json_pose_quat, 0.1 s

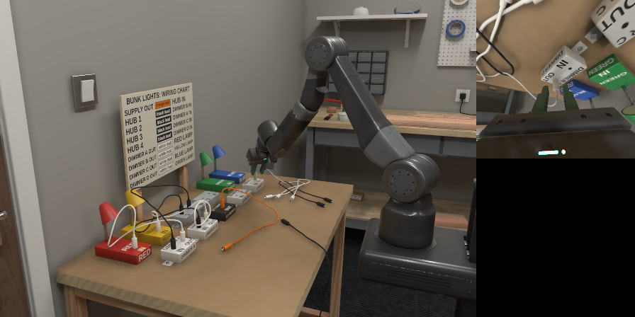R 618 -306 72, 37 -45 -81, 77 64 0, 27. Base. Camera 81 1183 567, 37 -89 -27, -92 -38 -1
{"arm": {"position": [0.618, -0.306, 0.072], "rotation": [0.278, 0.403, 0.862, -0.132], "gripper": 0.027}, "base": [0.000, 0.000, 0.000]}

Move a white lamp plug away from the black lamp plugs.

{"arm": {"position": [0.602, -0.291, 0.101], "rotation": [0.255, 0.417, 0.863, -0.125]}}
